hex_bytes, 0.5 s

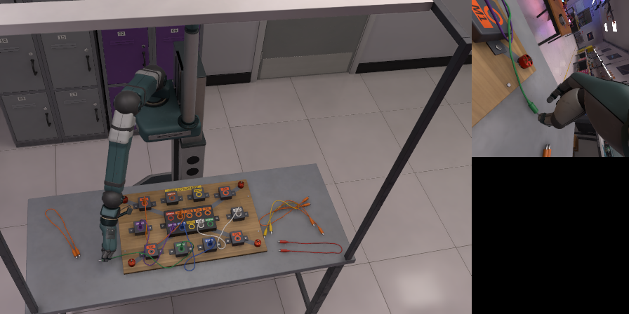R -332 1798 955, -35 93 -12, 26 -3 -96, 16, tips 15 25 124, 15 69 126, 7 43 74. Base. Camera 1846, 8 77 63, 100 -10 0

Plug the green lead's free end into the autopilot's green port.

84D80A89D81583482AE2D80B8437F380E7BF7F48008007F3800800800
